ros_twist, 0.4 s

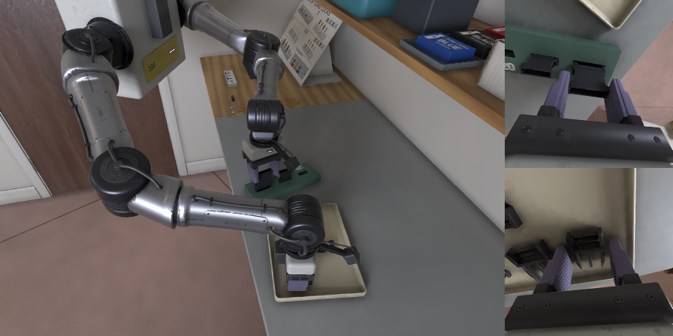R 606 -454 20, 0 0 -100, 27 -96 0, 51. L 471 -228 83, 0 0 -100, -72 -70 0, 49. Camera 633 -827 642, -23 72 -66, 96 29 -2

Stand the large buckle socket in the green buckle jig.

right_twist: {linear: {x: -0.002, y: 0.001, z: -0.005}, angular: {x: 0.00, y: 0.00, z: 0.00}}
right_gripper: {position: 0.051}
left_twist: {linear: {x: 0.001, y: 0.000, z: -0.010}, angular: {x: 0.00, y: 0.00, z: 0.00}}
left_gripper: {position: 0.039}
